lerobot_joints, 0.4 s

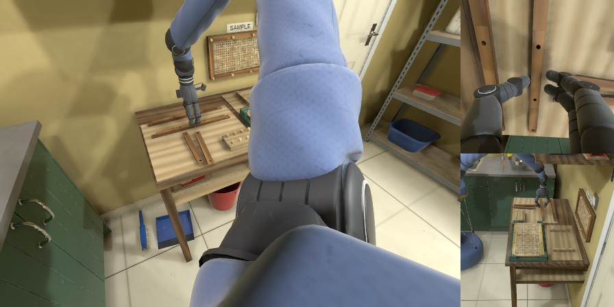R joints -28 133 -13 99 -36 29 -23, 631 -737 53, 0 0 -100, -81 59 0, 29, tips 0 -26 177, 15 26 178, -15 25 178. Torso joints 560. Base. Head -63 42. Camera 92 -82 583, 34 -66 -67, -89 -45 0
{"j1.pos": -28.3, "j2.pos": 133.3, "j3.pos": -13.1, "j4.pos": 99.4, "j5.pos": -36.3, "j6.pos": 29.2, "j7.pos": -22.5, "grip.pos": 19, "thumb_x.pos": 0.0, "thumb_y.pos": -26.0, "thumb_z.pos": 176.5, "index_x.pos": 15.2, "index_y.pos": 25.6, "index_z.pos": 177.9, "middle_x.pos": -15.2, "middle_y.pos": 25.0, "middle_z.pos": 177.9, "t1.pos": 560.1, "forward.pos": 0.0, "left.pos": 0.0, "turn_left.pos": 0.0, "pan.pos": -62.9, "tilt.pos": 41.8}

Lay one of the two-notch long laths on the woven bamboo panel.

{"j1.pos": -30.0, "j2.pos": 132.4, "j3.pos": -12.6, "j4.pos": 99.4, "j5.pos": -35.7, "j6.pos": 27.7, "j7.pos": -22.4, "grip.pos": 19, "thumb_x.pos": 0.0, "thumb_y.pos": -26.0, "thumb_z.pos": 176.1, "index_x.pos": 15.2, "index_y.pos": 25.7, "index_z.pos": 177.9, "middle_x.pos": -15.2, "middle_y.pos": 25.3, "middle_z.pos": 177.9, "t1.pos": 560.1, "forward.pos": 0.0, "left.pos": 0.0, "turn_left.pos": 0.0, "pan.pos": -62.9, "tilt.pos": 41.8}
